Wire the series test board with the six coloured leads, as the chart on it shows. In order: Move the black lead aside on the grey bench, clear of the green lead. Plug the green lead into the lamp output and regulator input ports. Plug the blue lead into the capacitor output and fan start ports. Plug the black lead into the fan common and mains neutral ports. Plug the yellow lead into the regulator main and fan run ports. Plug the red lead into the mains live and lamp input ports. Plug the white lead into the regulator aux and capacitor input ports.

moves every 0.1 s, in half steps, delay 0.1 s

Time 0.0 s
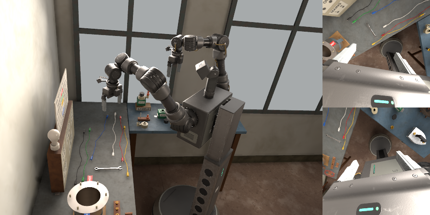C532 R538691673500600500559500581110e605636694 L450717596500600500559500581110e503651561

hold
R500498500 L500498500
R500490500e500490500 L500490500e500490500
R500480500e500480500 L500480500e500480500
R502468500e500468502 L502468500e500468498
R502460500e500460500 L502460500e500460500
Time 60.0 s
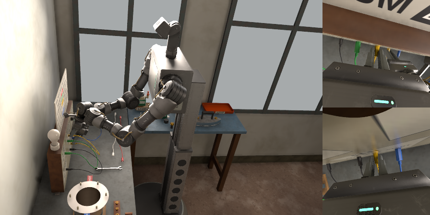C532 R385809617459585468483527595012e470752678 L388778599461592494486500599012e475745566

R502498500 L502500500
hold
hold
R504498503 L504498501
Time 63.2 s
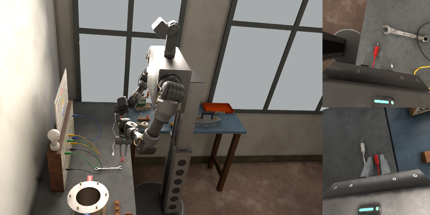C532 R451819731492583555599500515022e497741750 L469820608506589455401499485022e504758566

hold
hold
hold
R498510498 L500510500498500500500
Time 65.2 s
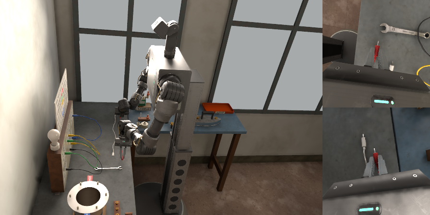C532 R450820726483583553597505523012e495741749 L468821606500589455400497494012e503758565

R496428412494462513500e373424524 L483454455502536511500
R498426396490462513500 L482456448504538511500
R500428389490462513500 L484458447504536511500
R497432382490464513500 L482460447504534513500e492478412
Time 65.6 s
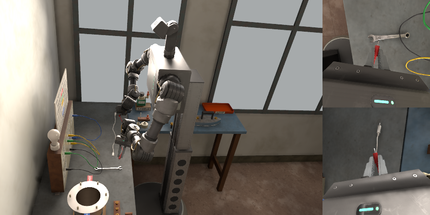C532 R449806709462582543587516547012e469726754 L464812597482589459403489519012e500756549

R493432377490464513500 L482464447504534511500e494474414
R490436373490466513500 L480470448505532509500
R490440371490466513500 L480472448505532509500
R490442371490466511500 L482476449505530509500
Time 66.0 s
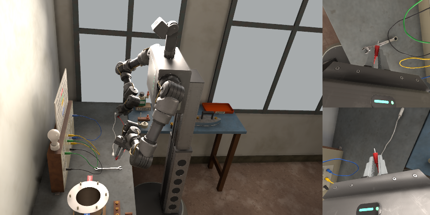C532 R447793685447580526571527565012e451724741 L461805587466589468411481540012e498751531

R490444373489468508500 L482478450505530509500
R489446369489468508500e460510411 L479482452505528507500
R487450368489470508500e462506407 L479484454505528507500
R485454366487470508500 L477488454505528505500
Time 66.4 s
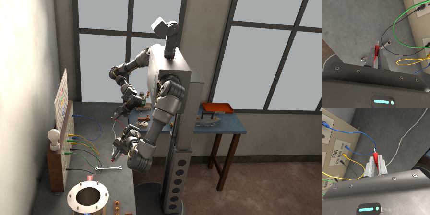C532 R445782659438578507554536577012e442726725 L457801577456587479422474557012e497742515

R485456366487472506500 L477490456505528505500
R485460368489472506500 L476494458505526505500
R484460370489472506500 L476496462505526505500
R482464370487472506500e488498425 L474502461506524503500e414396466
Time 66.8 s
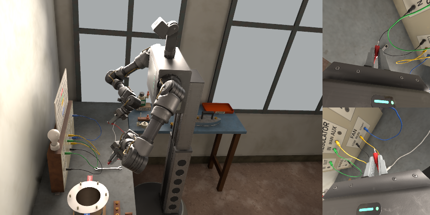C532 R443774633435575489537544582012e438728707 L452799568449586491435469570012e491728502

R479468367487472504500e493500430 L474506459504524503500e452418470
R477470365487474504500 L470508457503524505500e495448467
R475472362487474504500 L468508458503526505500e526470462
R474476360487474504500 L461510463503526505500e534480465
